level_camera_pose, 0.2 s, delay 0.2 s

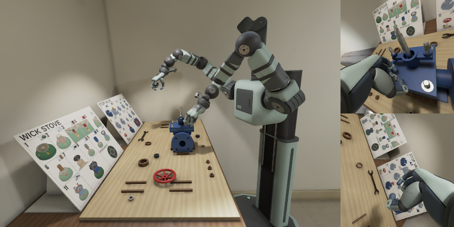R -86 118 1112, -1 100 0, -91 0 -41, 16, tips 14 20 91, 14 59 92, 5 37 62, -8 34 55. L 81 276 842, -23 94 25, 75 0 66, 12, tips 14 -22 90, 14 -57 92, 5 -36 61, -8 -34 55. Base. Camera 417, -2 24 97, 100 6 0
R479529528499600500409500459016t500500500i500500500m500500500r500500500 L520569460477594525575500566012t500500500i500500500m500500500r500500500 B500500500

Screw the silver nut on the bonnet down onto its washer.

R479529528499600501409500459016 L522570457478594525575500566012i500499500m501500501
